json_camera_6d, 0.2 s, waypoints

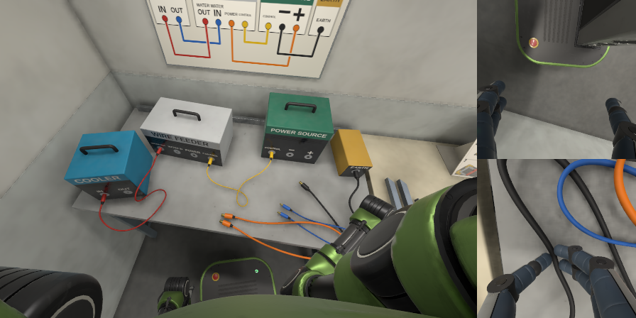R 509 268 813, 0 49 87, -100 3 -2, 5, tips 0 -15 146, 12 5 147, -12 10 148. L -214 652 851, 0 55 83, 12 83 -55, 126, tips 0 75 145, 12 -74 147, -12 -74 147. Base. Head -7 57. Camera 1722, 0 -54 -84
{"right": {"position": [0.509, 0.268, 0.813], "rotation": [0.037, 0.871, -0.490, -0.999, 0.034, -0.017], "gripper": 0.005, "thumb": [0.000, -0.015, 0.146], "index": [0.012, 0.005, 0.147], "middle": [-0.012, 0.010, 0.148]}, "left": {"position": [-0.214, 0.652, 0.851], "rotation": [0.993, -0.098, 0.063, 0.116, 0.828, -0.548], "gripper": 0.126, "thumb": [0.000, 0.075, 0.145], "index": [0.012, -0.074, 0.147], "middle": [-0.012, -0.074, 0.147]}, "base": [0.000, 0.000, 0.000], "head": [-0.119, 1.001]}

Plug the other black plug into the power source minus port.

{"right": {"position": [0.505, 0.274, 0.820], "rotation": [0.019, 0.872, -0.488, -1.000, 0.017, -0.007], "gripper": 0.000, "thumb": [0.000, -0.001, 0.141], "index": [0.012, -0.003, 0.143], "middle": [-0.012, -0.002, 0.143]}, "left": {"position": [-0.214, 0.652, 0.852], "rotation": [0.993, -0.097, 0.063, 0.116, 0.828, -0.548], "gripper": 0.126, "thumb": [0.000, 0.075, 0.145], "index": [0.012, -0.074, 0.147], "middle": [-0.012, -0.074, 0.147]}, "base": [0.000, 0.000, 0.000], "head": [-0.118, 1.001]}
